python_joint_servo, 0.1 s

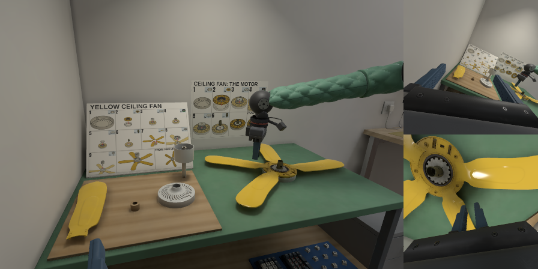R joints 71 70 -88 109 79 -77 20, 678 -443 94, 0 0 -100, -34 94 0, 18. L joints -23 -3 21 144 -109 47 -40, 508 285 214, 91 -41 8, -42 -89 20, 110. Torso joints 757. Base. Camera 277 292 416, 66 -69 -29, -72 -69 3
right.servo_j([1.240, 1.216, -1.533, 1.901, 1.371, -1.346, 0.356])
right.gripper.move(0.018)
left.servo_j([-0.400, -0.057, 0.367, 2.507, -1.907, 0.828, -0.700])
left.gripper.move(0.110)
torso.move(0.757)
base.move(0.000, 0.000, 0.000)

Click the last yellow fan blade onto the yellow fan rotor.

right.servo_j([1.263, 1.140, -1.537, 1.913, 1.369, -1.376, 0.510])
right.gripper.move(0.052)
left.servo_j([-0.402, -0.058, 0.367, 2.508, -1.906, 0.828, -0.702])
